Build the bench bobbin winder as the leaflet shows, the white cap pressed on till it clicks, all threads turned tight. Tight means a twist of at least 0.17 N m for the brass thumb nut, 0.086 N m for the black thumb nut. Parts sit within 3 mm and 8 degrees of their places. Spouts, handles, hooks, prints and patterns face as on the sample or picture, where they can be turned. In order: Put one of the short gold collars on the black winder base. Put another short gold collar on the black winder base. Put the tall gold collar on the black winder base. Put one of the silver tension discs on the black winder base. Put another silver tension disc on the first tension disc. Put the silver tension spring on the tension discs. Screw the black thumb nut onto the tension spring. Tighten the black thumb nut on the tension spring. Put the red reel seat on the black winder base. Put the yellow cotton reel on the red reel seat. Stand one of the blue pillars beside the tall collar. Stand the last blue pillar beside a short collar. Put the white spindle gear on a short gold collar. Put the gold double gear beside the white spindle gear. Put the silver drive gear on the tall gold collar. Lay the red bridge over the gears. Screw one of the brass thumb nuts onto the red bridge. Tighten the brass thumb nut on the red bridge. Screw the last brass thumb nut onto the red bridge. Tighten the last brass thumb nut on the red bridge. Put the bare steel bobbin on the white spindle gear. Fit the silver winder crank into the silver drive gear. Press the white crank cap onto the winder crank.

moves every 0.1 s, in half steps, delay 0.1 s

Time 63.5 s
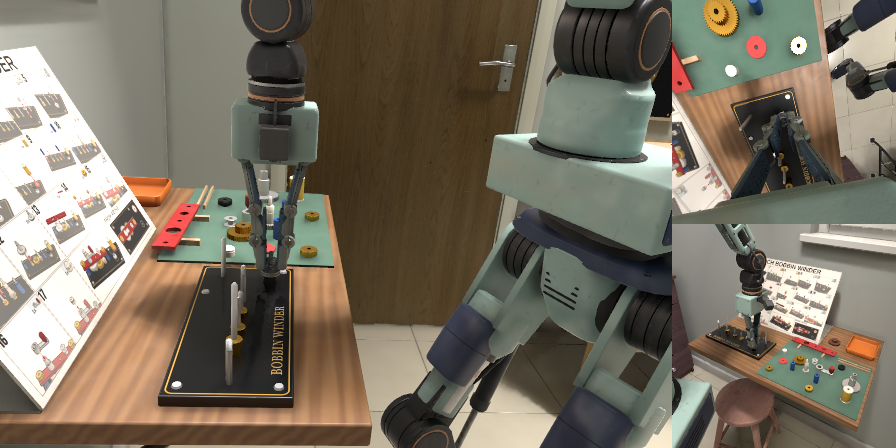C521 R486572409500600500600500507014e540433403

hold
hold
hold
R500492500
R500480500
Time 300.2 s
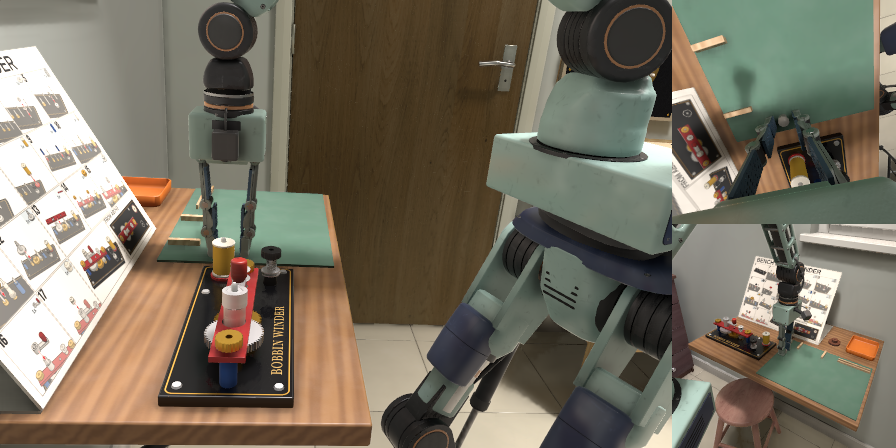C521 R468579432500600500600500506031e523440433

hold
R500498500500500500478
hold
R500500500
hold
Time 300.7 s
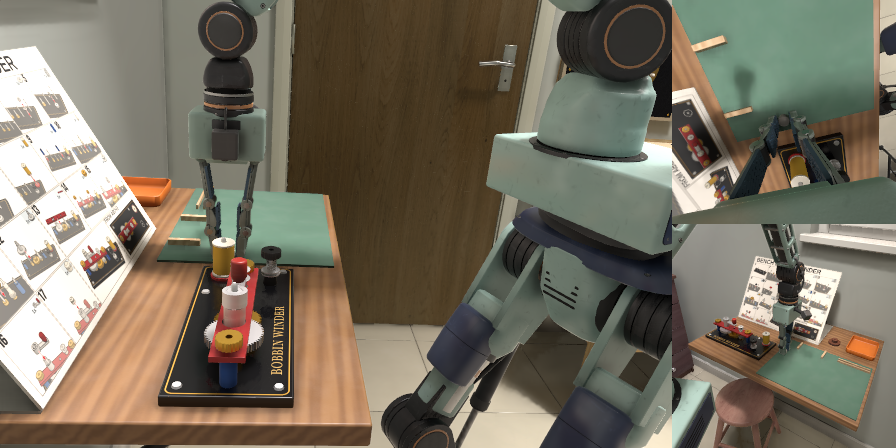C521 R468578432500600500600500506017e523440433

hold
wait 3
R500490500
R500474500
R501448496
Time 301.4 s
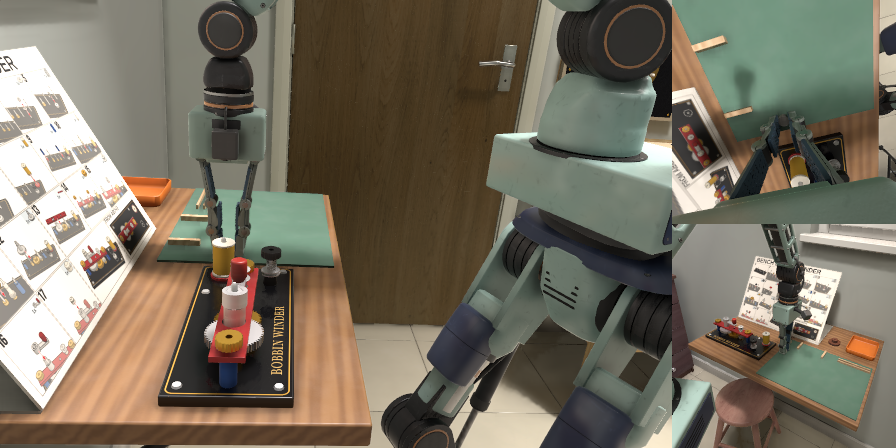C521 R468578432500600500600500506017e524439433

R504428489
R505416475
R506416460e548462476
R510426439
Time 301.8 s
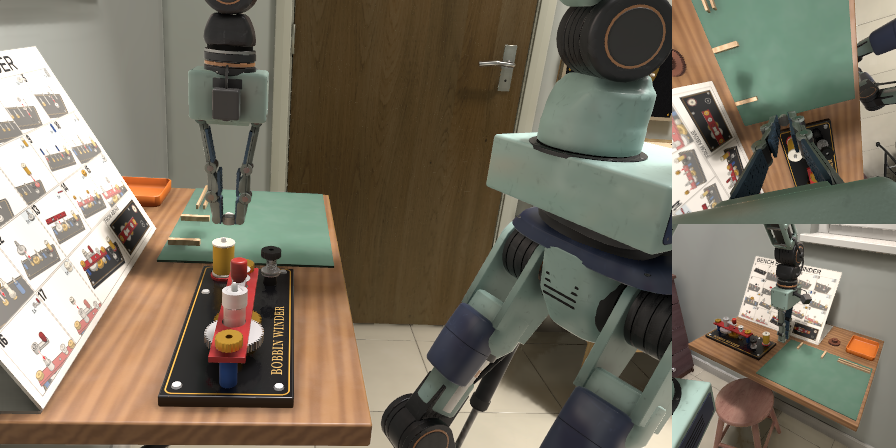C521 R469563429499600500600501506017e532432432

R513444422
R515466411
R518482405
R519492400
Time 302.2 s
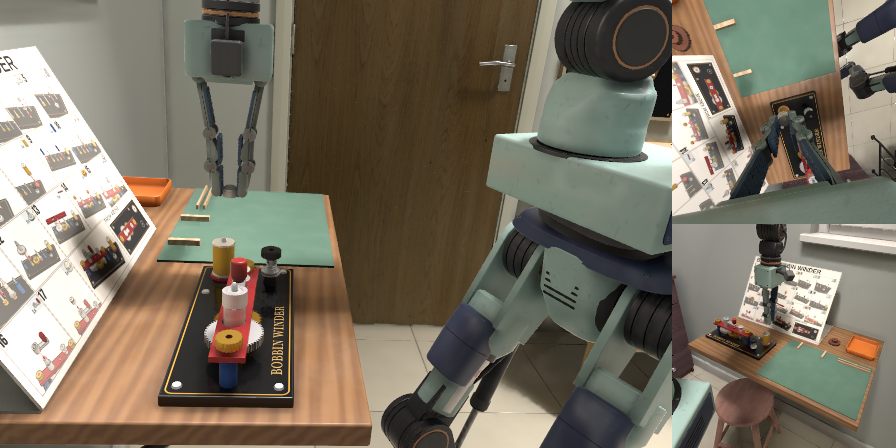C521 R472550414499600500600501506017e540426425

R516494399
R516496399
R517498401
R516504405
